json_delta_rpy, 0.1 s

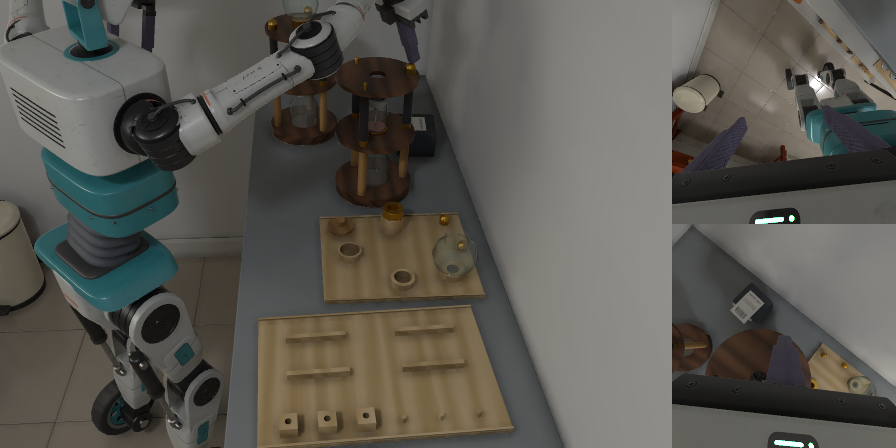R 691 -301 366, 37 -8 -93, -25 -97 -1, 0. L 280 251 344, -26 0 -97, 0 -100 0, 128. Base. Camera -468 -1098 984, 58 52 -63, 67 -74 0

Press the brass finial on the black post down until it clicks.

{"right": {"position": {"x": 0.1, "y": -0.1, "z": 8.0}}}
